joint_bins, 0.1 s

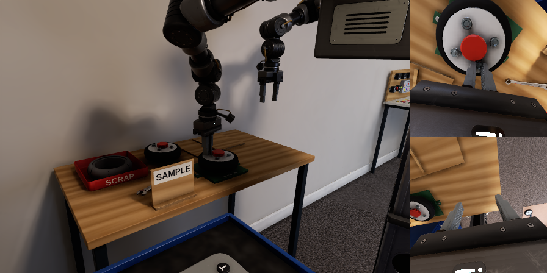R joints 95 44 -116 118 -68 -7 -3, 440 -300 1066, 0 0 -100, -26 -96 0, 70. L joints 77 1 -121 74 -56 -4 -13, 500 56 913, 0 0 -100, -3 100 0, 13. Torso joints 944. Base. Camera -46 770 1255, 59 -75 -30, -79 -62 1

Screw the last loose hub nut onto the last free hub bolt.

128 128 128 128 128 128 128 163 123 131 139 127 120 121 165 64 128 128 128 128
